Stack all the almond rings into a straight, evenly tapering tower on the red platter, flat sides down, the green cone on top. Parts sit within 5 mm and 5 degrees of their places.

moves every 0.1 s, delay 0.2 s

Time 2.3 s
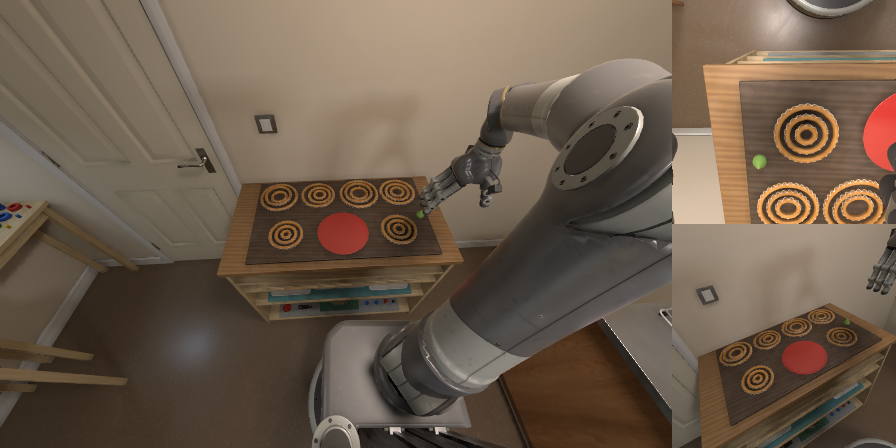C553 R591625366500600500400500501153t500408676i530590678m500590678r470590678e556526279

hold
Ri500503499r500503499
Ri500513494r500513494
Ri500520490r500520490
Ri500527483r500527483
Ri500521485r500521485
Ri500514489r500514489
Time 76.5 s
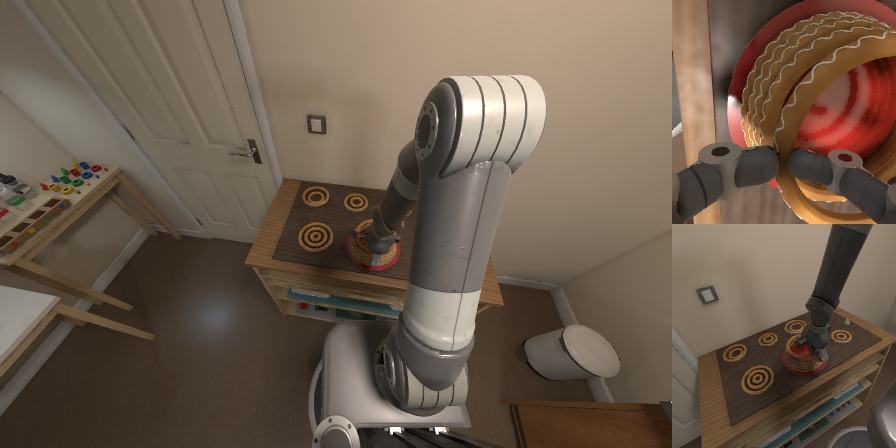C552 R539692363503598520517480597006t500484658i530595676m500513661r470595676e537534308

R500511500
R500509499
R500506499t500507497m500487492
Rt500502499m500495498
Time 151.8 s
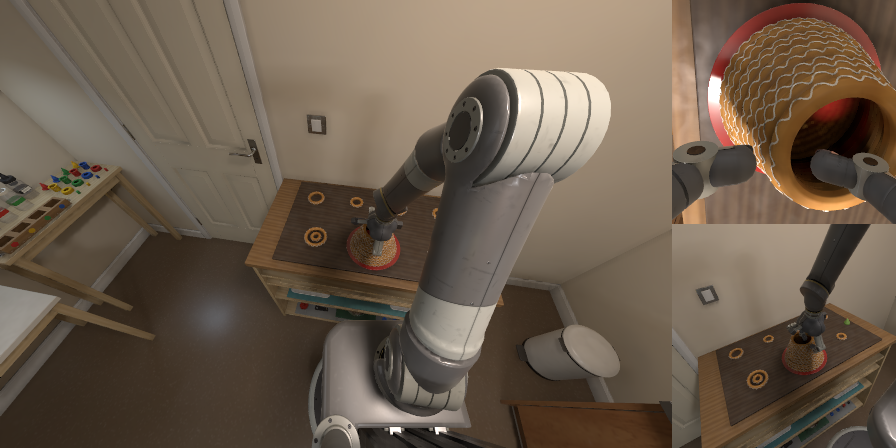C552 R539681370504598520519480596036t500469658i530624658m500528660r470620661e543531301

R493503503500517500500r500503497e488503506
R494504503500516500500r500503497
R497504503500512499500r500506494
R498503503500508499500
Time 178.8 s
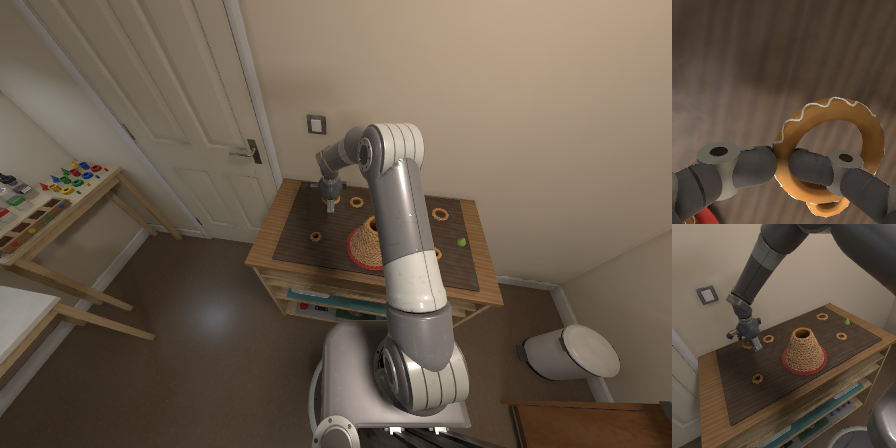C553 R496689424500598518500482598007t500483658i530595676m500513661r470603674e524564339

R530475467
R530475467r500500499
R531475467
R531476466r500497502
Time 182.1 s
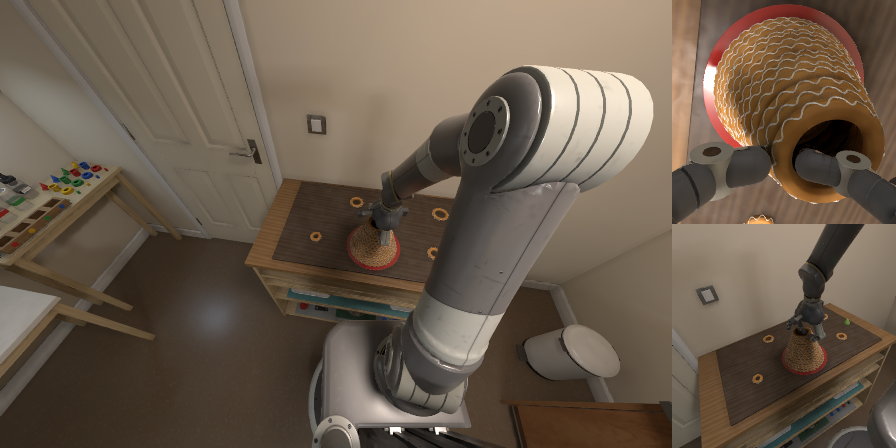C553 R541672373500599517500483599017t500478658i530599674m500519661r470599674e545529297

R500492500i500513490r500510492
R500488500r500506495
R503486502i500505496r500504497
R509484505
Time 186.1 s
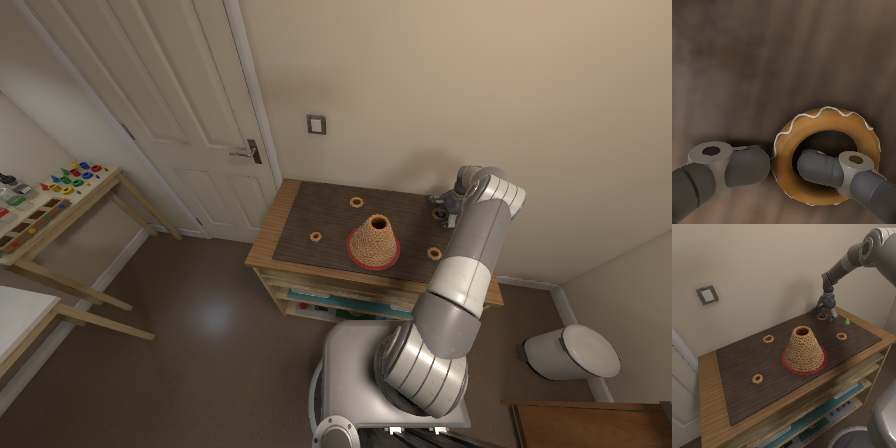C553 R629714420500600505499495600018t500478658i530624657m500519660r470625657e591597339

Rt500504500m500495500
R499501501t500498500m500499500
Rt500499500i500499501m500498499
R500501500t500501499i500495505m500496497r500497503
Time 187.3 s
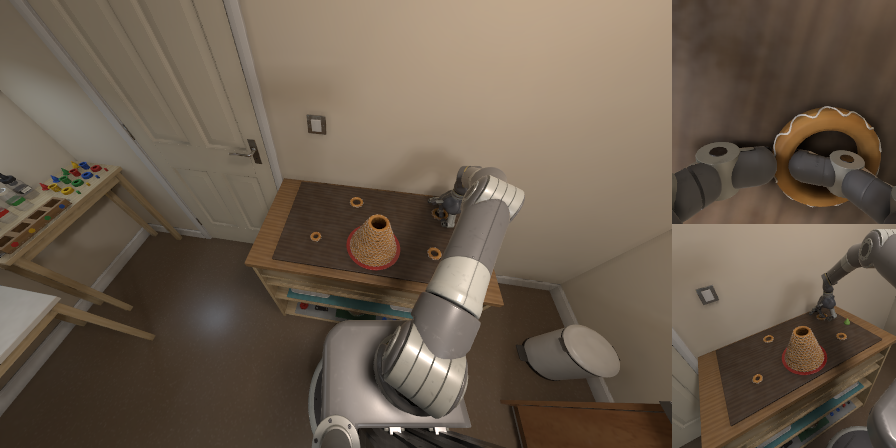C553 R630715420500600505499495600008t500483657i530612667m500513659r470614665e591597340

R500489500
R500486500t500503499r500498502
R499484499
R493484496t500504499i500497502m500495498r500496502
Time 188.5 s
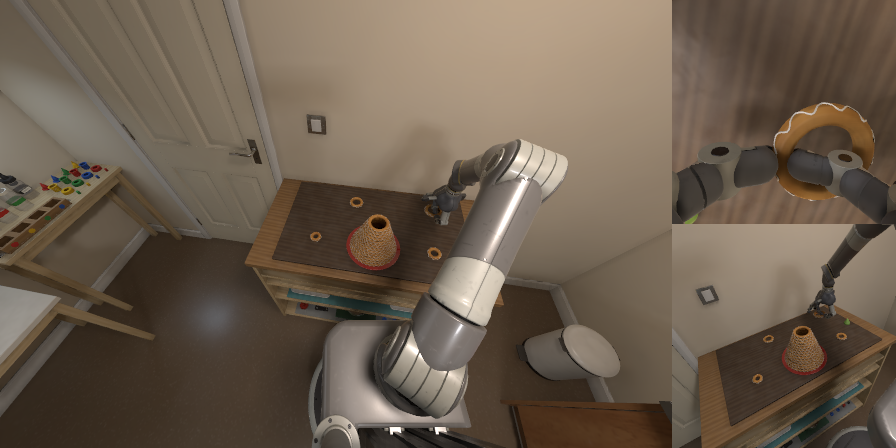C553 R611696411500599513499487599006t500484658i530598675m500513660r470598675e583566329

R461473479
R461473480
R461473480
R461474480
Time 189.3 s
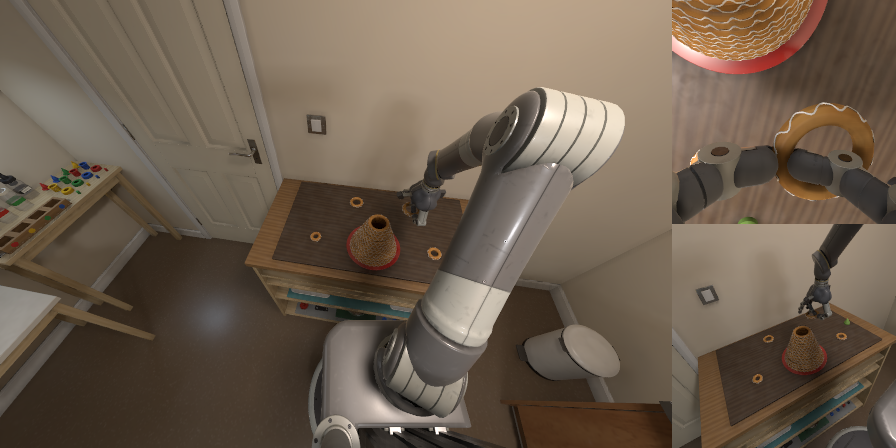C553 R576672393500599514499486599006t500484658i530595676m500513660r470595676e561539310

R458479479
R459484479
R461490480
R467498483
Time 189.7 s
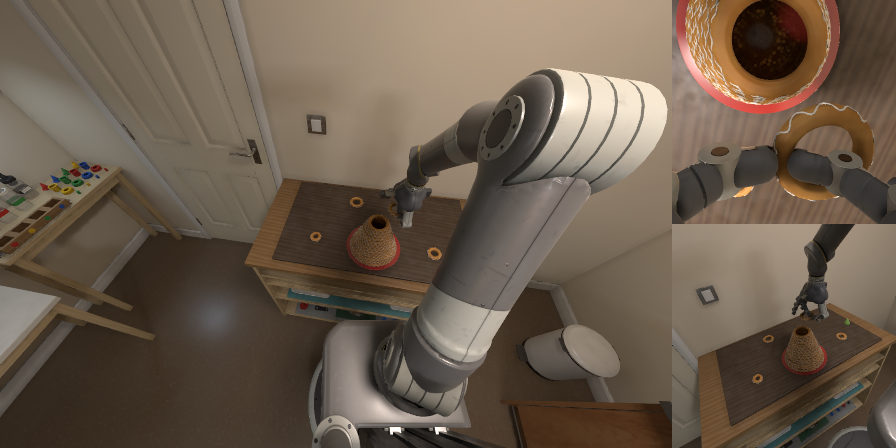C552 R558662383500599514499486599006t500484658i530595676m500513660r470595676e551530298

R475505487
R485509492
R493509497
R498506499
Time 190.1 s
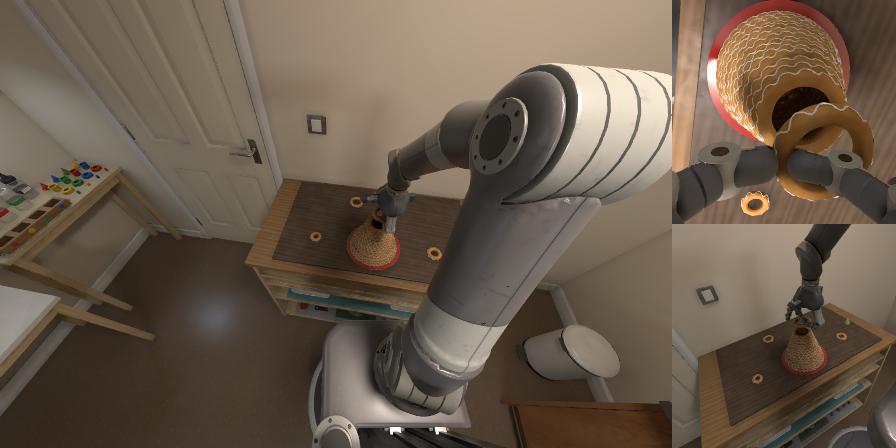C552 R543660375500599513499487599006t500484658i530595676m500513660r470595676e545527292

R500502500
hold
R500500500
R500501500
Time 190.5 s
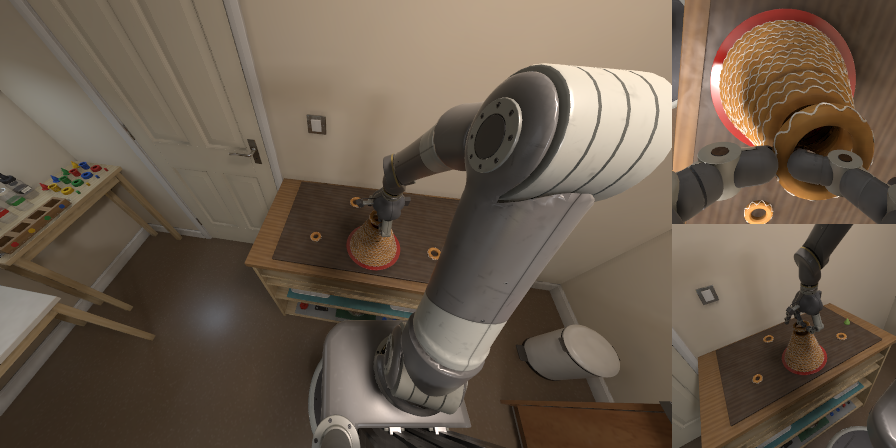C552 R541663375500599513499487599006t500484658i530595676m500513660r470595676e545528293

R501505500
R501510499
R501512499
R500510500
R500508500
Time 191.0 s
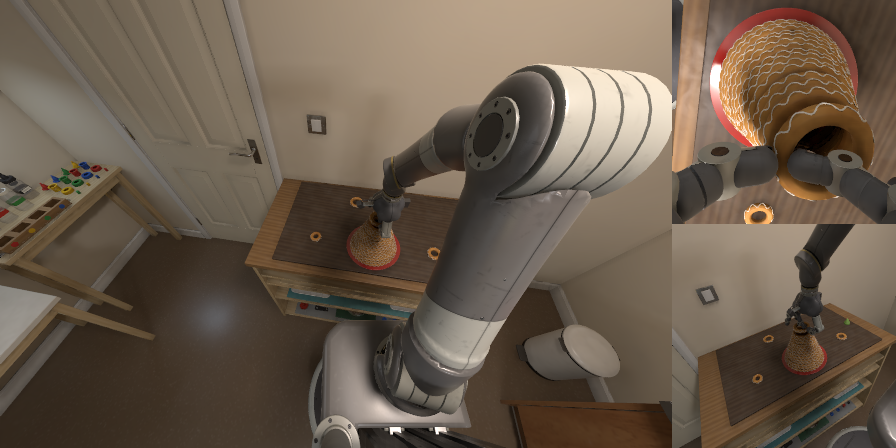C552 R541665374500599513499487599006t500484658i530595676m500513660r470595676e545528294

R500506500t500504498m500494497r500499500
R500502500t500501499m500498499r500499500
Rt500499500m500501500r500501500
Rt500498500m500502500r500501500
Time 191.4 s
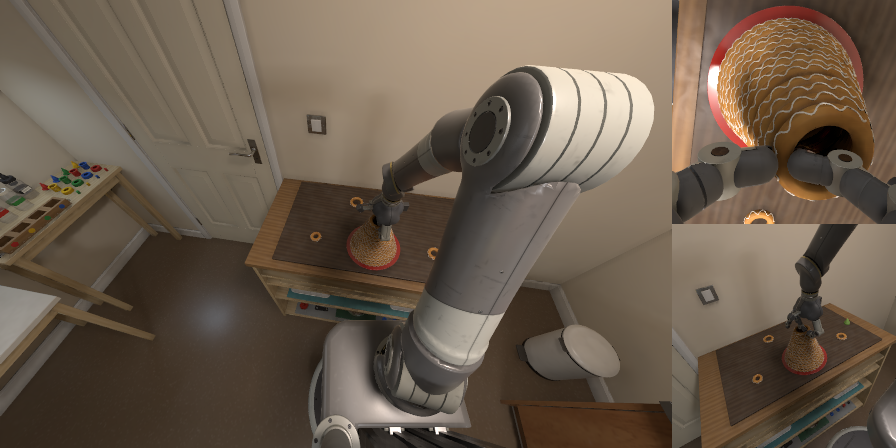C553 R542669374500599513499487599006t500484658i530595676m500513660r470595676e546529297

Rt500496500m500504500
Rt500495500m500505500
Ri500515492m500505500r500514493
Rt500498500i500519489r500517491
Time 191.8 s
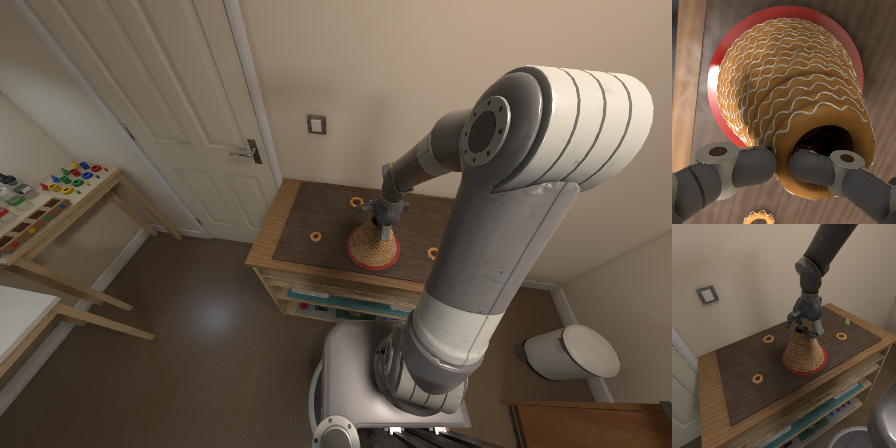C553 R542669374500599513499487599010t500482658i530595676m500515660r470595676e545529297

R500498500i500522486r500516490
R500495500i500515489r500515489
R500492500i500511492r500513490
R500488500i500506495
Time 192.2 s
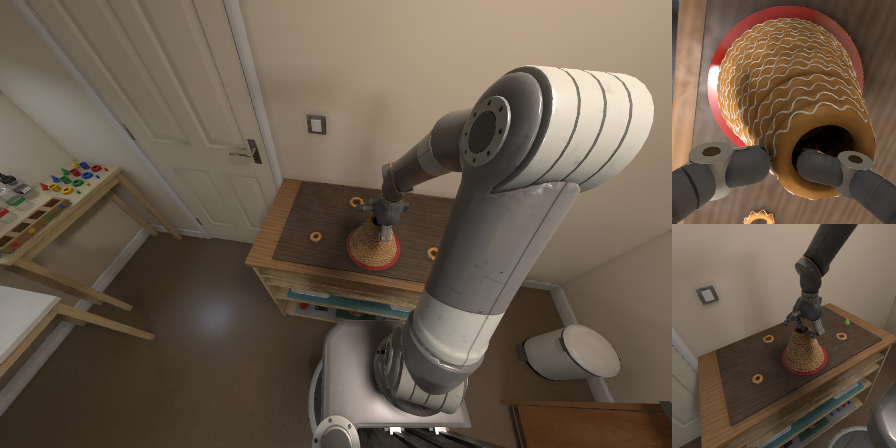C553 R541669374500599513499487599018t500478658i530613666m500519660r470611668e545529297

R500484501
R500480503r500502498
R498479512i500501499
R495480523
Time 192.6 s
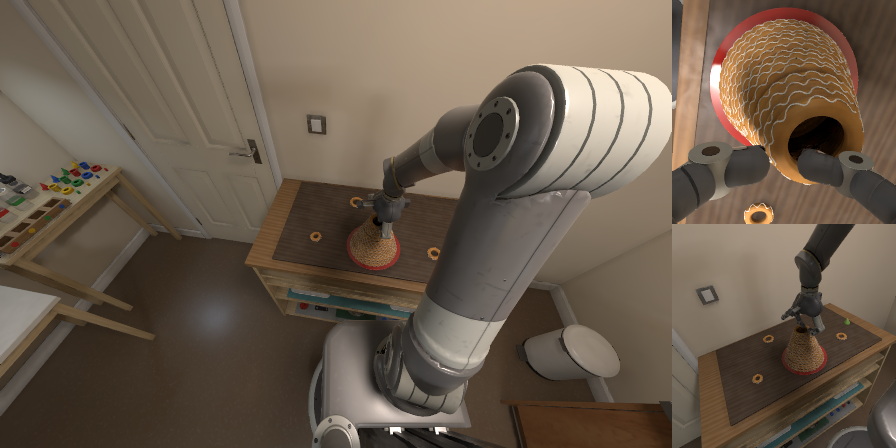C553 R541664374500599513499487599018t500478658i530623658m500519660r470623658e545528293

R492489536
R490501544499500500500e507515536
R490510547
R491516546499500500500
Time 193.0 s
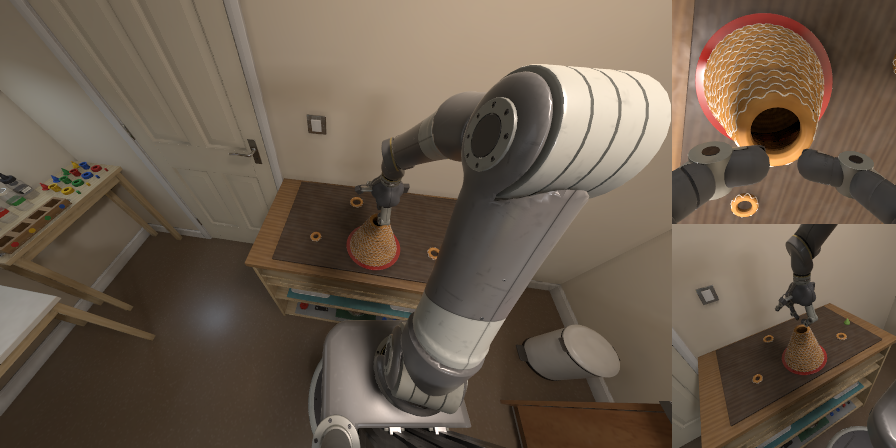C552 R540656384500599513499487599018t500478658i530624657m500519660r470624657e545529296

R490520544499500500500
R490522544499500500500
R491525543499500500500
R491527541499500500500
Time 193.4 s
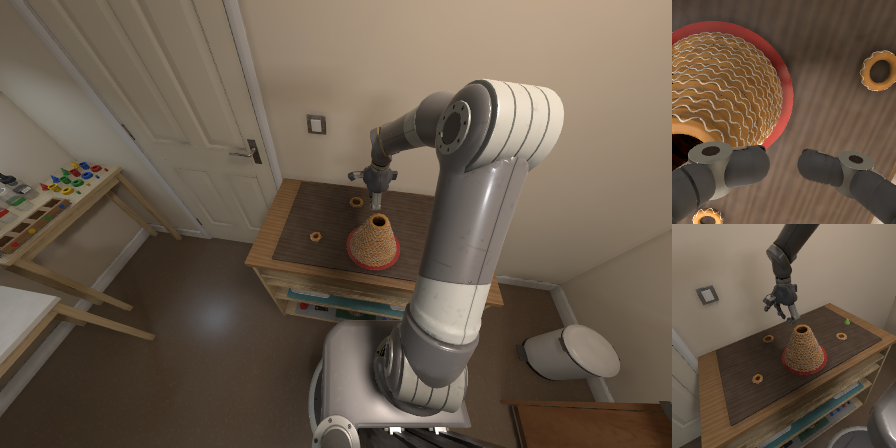C552 R535662405500600510500490600018t500478658i530624657m500519660r470624657e546539316

R491528540499500500500
R491529539
R492532537500500500500
R492534535500500500500
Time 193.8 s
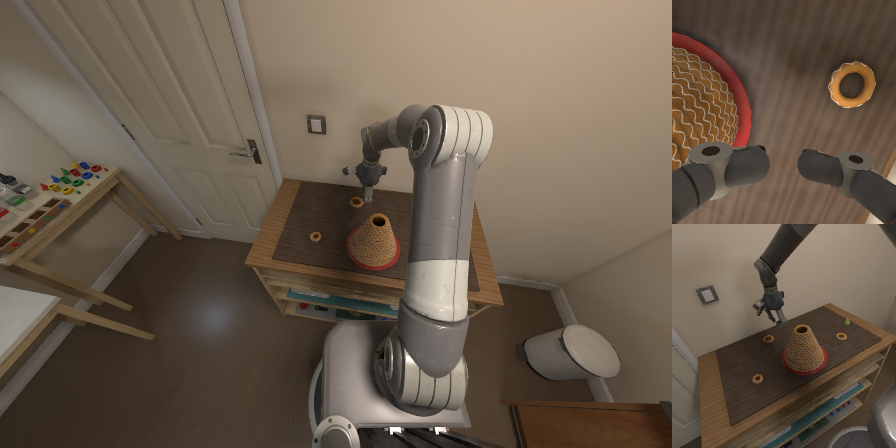C553 R531674423500600506500494600018t500478658i530624657m500519660r470624657e545555334

R493536531
R495538524
R497535515501500500500
R499530507
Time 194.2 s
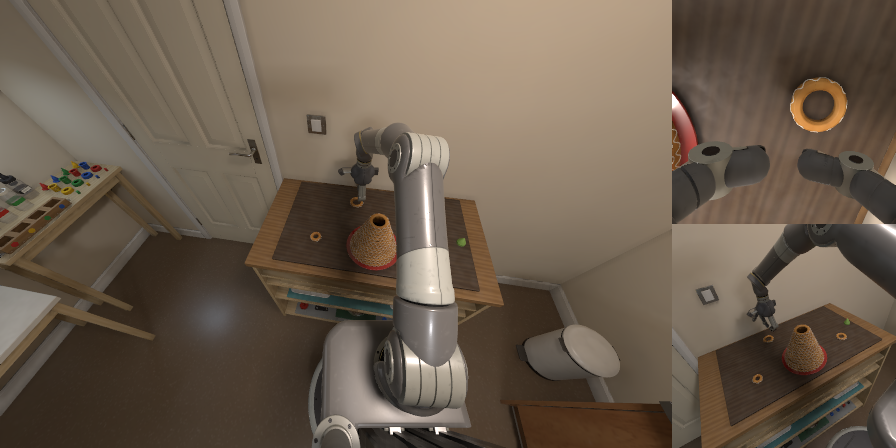C553 R528689438500600505500495600018t500478658i530624657m500519660r470624657e541575347

R499522503
R500515500
R500508500
hold
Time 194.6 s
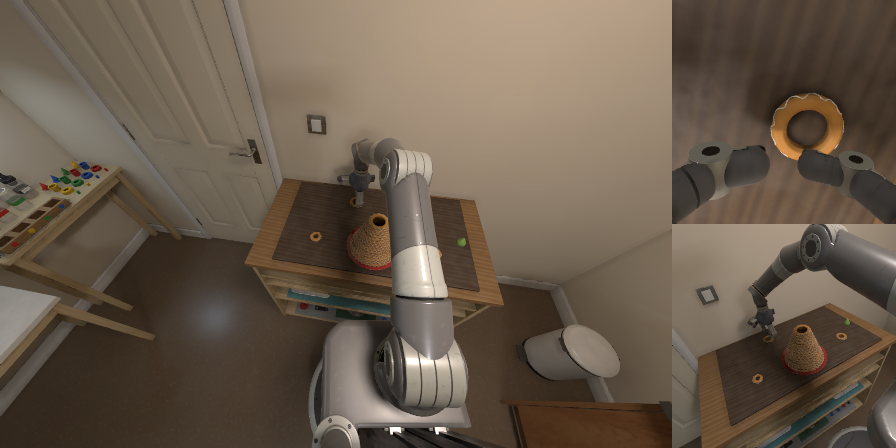C553 R527702442500600505500495600018t500478658i530624657m500519660r470624657e540587353

hold
hold
R501509499
R501517498
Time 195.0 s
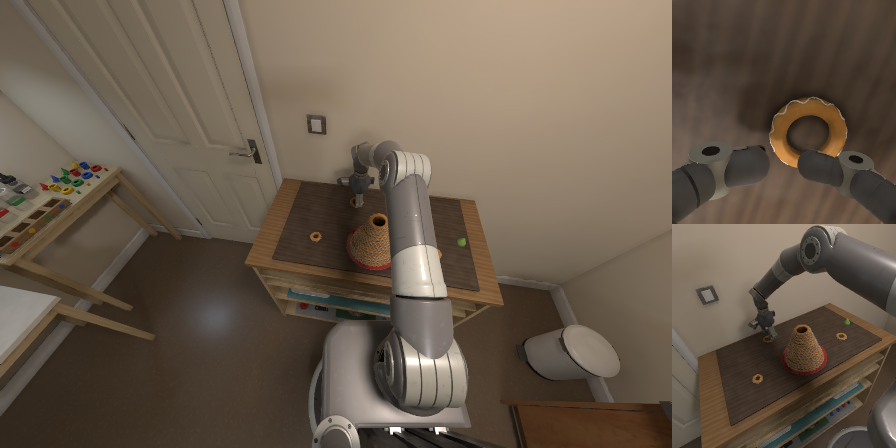C553 R527704443500600505500495600018t500478658i530624657m500519660r470624657e540588353

R500519498
R500515500
R500512500
R500509500
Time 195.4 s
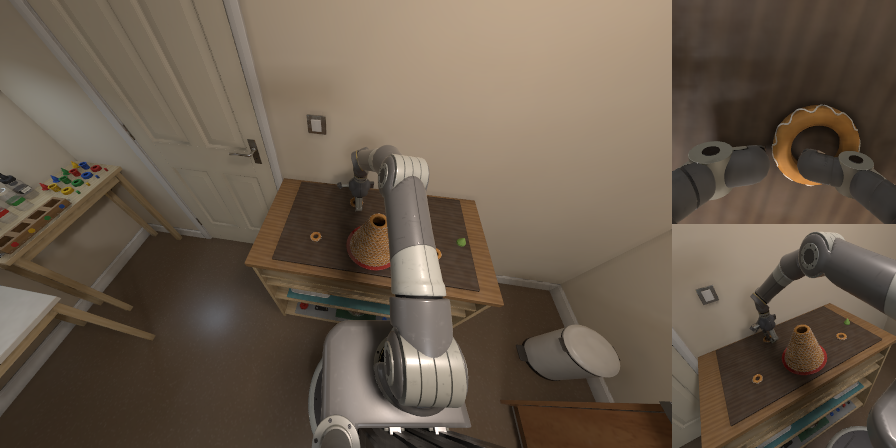C553 R527711442500600505500495600018t500478658i530624657m500519660r470624657e540591354

R500505500
R500503500t500504500m500495500
Rt500505500
R500501501m500495500
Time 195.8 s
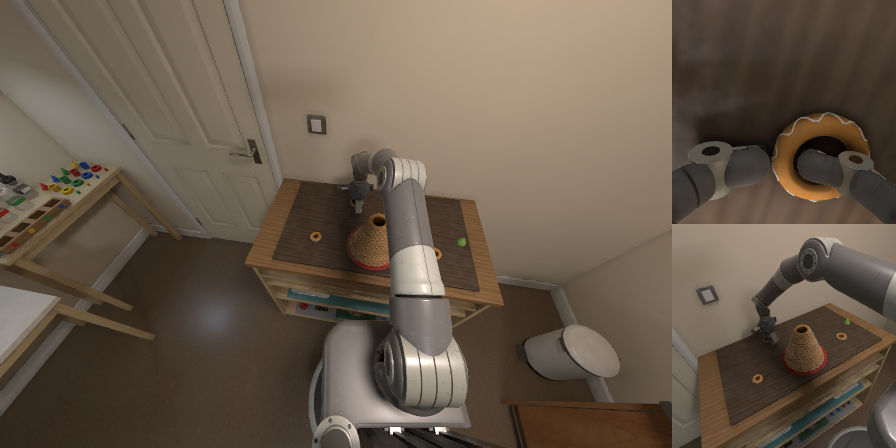C553 R527714442500600505500495600018t500478658i530624657m500519660r470624657e540594355

Rt500504500m500494499
R500501501t500499500m500498499
Rt500500499i500498502m500496498r500498502
R500501499t500501498i500493506m500496497r500494505
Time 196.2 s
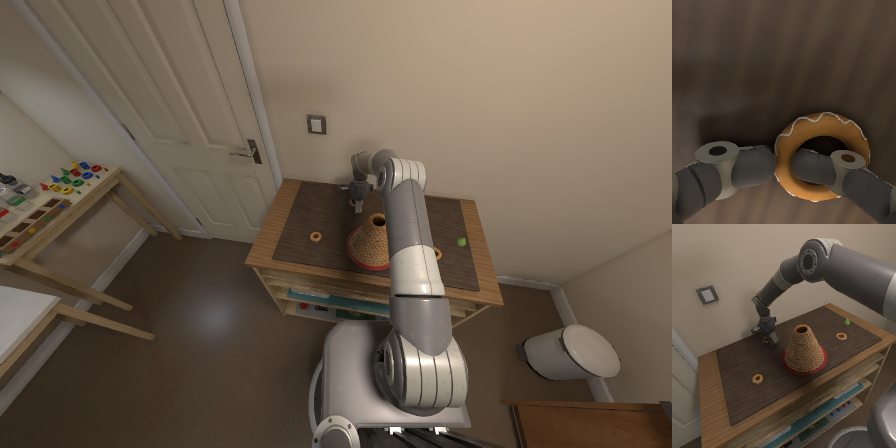C552 R527714443500600505500495600009t500482658i530624657m500514661r470624657e540594355

Rt500503499i500493506m500495498r500493506
Ri500492506m500495498r500492506
Ri500493505r500492506
Ri500493505r500492506
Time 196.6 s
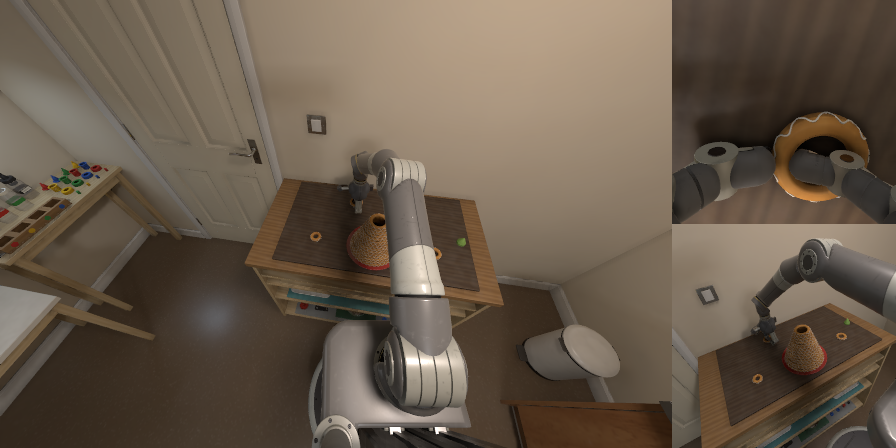C552 R527715442500600505500495600008t500482657i530618662m500514660r470619662e540594355

Ri500494504r500493504
R500498500
R500495500
R500492500
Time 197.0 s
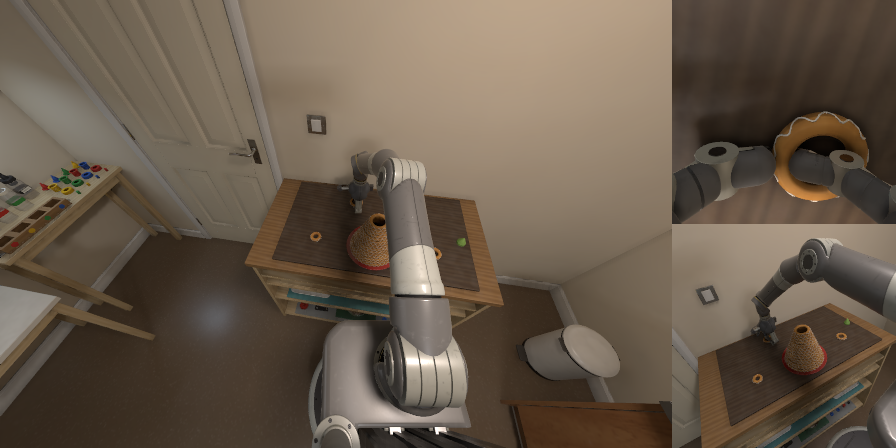C553 R527714442500600506500494600008t500482657i530611668m500513660r470610668e540594355

R500489500t500503499i500498501r500499501
R500486500i500496502r500498502
R500484500t500502499i500497502m500496498
R500481500i500499501r500499501
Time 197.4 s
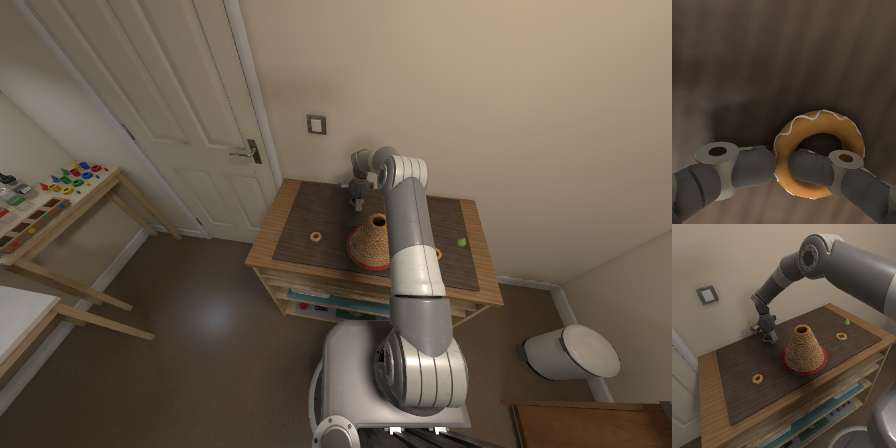C553 R527711442500600506500494600008t500482658i530608669m500513660r470608669e540592354

R500477500501499500500
R501469499503499500500i500501500e505474490
R501462497505500500500e506466486
R501456495505500500500e504463483
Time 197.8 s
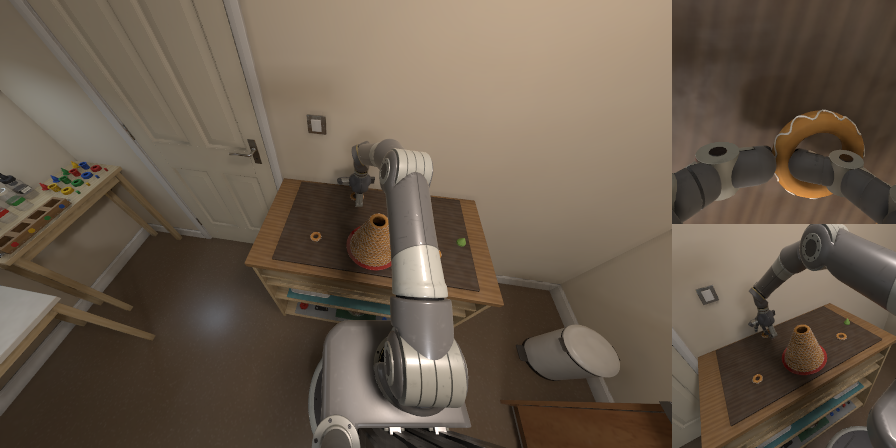C553 R527701442500600507499493600008t500482658i530606670m500513660r470607670e540586352

R502454490e504463480
R504455483501500500500i500501499r500501500e505462477
R506459474t500503499r500499500e505461474
R508466466i500499500m500495498r500497502e506462470
